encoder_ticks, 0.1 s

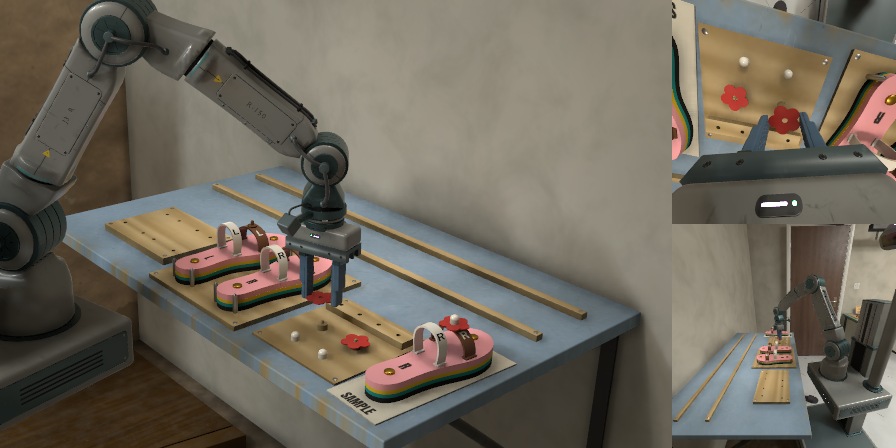R joints 67 24 10 105 -6 52 -60, 310 -417 63, 0 0 -100, -10 99 0, 43. Torso joints 393. Base. Camera -775 -1236 719, 75 55 -37, 60 -80 3
2808,2325,2162,3237,1985,2636,1365,43,393,0,0,2048

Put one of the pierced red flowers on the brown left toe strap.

2784,2269,2171,3243,1996,2686,1392,40,393,0,0,2048
